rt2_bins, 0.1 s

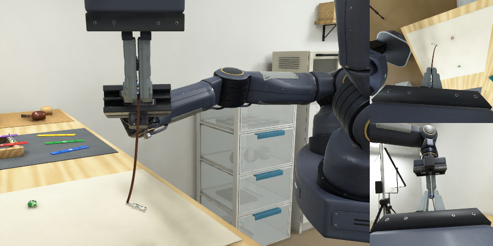R 418 430 190, -38 85 37, 91 41 0, 13. L 395 481 190, 7 -16 -98, 91 41 0, 2. Camera 216 897 230, 27 -94 -19, -96 -27 -1

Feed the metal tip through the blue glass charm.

0 128 128 128 128 128 128 231 128 128 128 128 128 128 254
